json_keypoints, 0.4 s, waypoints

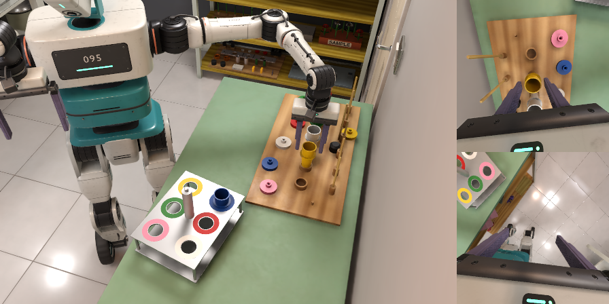R 341 -151 316, 0 0 -100, 0 -100 0, 128. L 363 594 110, 0 0 -100, -43 -90 0, 60. Base. Camera 1232 155 1055, -68 14 -72, 21 98 -1
{"right": {"points": [341.0, -150.6, 436.4, 341.0, -76.6, 316.4, 341.0, -224.6, 316.4]}, "left": {"points": [362.9, 593.1, 229.7, 345.7, 557.6, 109.6, 380.4, 629.5, 109.9]}, "base": [0.0, 0.0, 0.000]}

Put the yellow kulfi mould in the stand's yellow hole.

{"left": {"points": [362.8, 593.5, 214.9, 350.2, 566.9, 94.8, 376.1, 620.8, 95.0]}}
